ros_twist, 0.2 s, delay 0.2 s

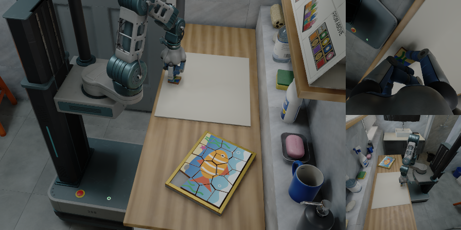R 342 178 40, 0 0 -100, 100 -6 0, 0, tips 0 22 127, 20 0 160, 0 -18 94, -20 0 160. Base. Camera 537 -1071 1047, -11 70 -71, 99 17 2

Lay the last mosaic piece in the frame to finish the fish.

twist: {linear: {x: 0.019, y: -0.042, z: 0.053}, angular: {x: 0.00, y: 0.00, z: 0.09}}
gripper: {position: 0.000}
thumb: {thumb_x: 0.000, thumb_y: 0.000, thumb_z: 0.000}
index: {index_x: 0.000, index_y: 0.000, index_z: 0.000}
middle: {middle_x: 0.000, middle_y: 0.000, middle_z: 0.000}
ring: {ring_x: 0.000, ring_y: 0.000, ring_z: 0.000}
cmd_vel: {linear: {x: 0.000, y: 0.000}, angular: {z: 0.00}}
